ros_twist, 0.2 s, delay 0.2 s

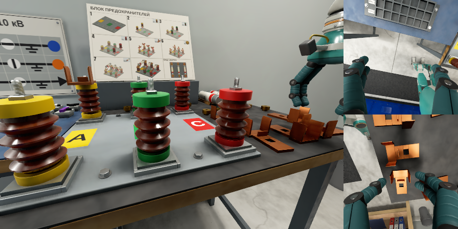R 293 -485 77, 0 0 -100, 95 -30 0, 59, tips 0 -39 146, 12 37 146, -12 37 146. L 477 405 299, -1 0 -100, 0 -100 0, 126, tips 0 75 145, 12 -74 147, -12 -74 147. Base. Camera 179 -43 144, 85 -44 -29, -46 -89 0

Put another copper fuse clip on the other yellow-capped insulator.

right_twist: {linear: {x: 0.000, y: 0.000, z: 0.000}, angular: {x: 0.00, y: 0.00, z: 0.00}}
right_gripper: {position: 0.060}
right_thumb: {thumb_x: 0.000, thumb_y: 0.000, thumb_z: 0.000}
right_index: {index_x: 0.000, index_y: 0.000, index_z: 0.000}
right_middle: {middle_x: 0.000, middle_y: 0.000, middle_z: 0.000}
left_twist: {linear: {x: 0.000, y: 0.000, z: 0.000}, angular: {x: 0.00, y: 0.00, z: 0.00}}
left_gripper: {position: 0.126}
left_thumb: {thumb_x: 0.000, thumb_y: 0.000, thumb_z: 0.000}
left_index: {index_x: 0.000, index_y: 0.000, index_z: 0.000}
left_middle: {middle_x: 0.000, middle_y: 0.000, middle_z: 0.000}
cmd_vel: {linear: {x: 0.000, y: 0.000}, angular: {z: 0.00}}
